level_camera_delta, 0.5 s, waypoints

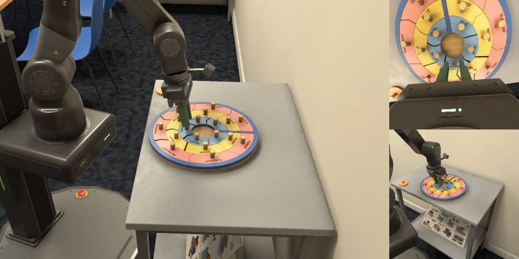R -10 626 916, 19 98 -3, -14 0 -99, 25. Camera 681, 1 59 81, 100 -2 0

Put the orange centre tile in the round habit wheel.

R447486675502501517500
